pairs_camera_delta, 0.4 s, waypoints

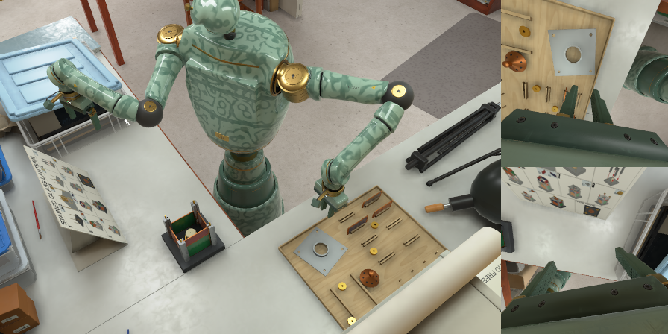R -585 -163 1476, 3 64 77, -87 -37 33, 110. L 258 146 1408, 2 64 77, -56 -63 53, 26. Base. Camera 2142, -2 -64 -77

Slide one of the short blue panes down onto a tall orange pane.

R: position x=+0 y=+0 z=+0 | L: position x=+107 y=+4 z=+35 rotation rx=+0.1 ry=+0.1 rz=-0.2 | base forward=+0 left=+0 turn_left=+0.0
